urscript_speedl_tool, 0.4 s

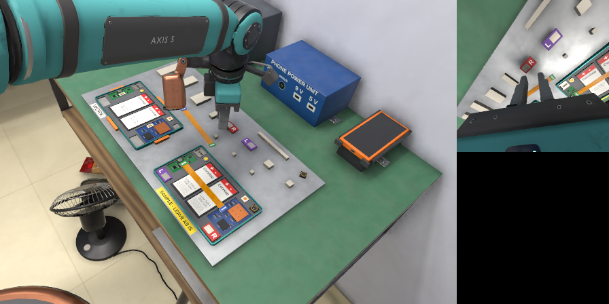R 29 512 542, -1 100 1, 8 1 -100, 22. Camera 561, 6 75 66, 100 -8 0

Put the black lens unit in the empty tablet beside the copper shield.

speedl(in_tool([0.197, 0.136, 0.000, -0.01, 0.01, 0.56]), a=5)
rq_move(205)
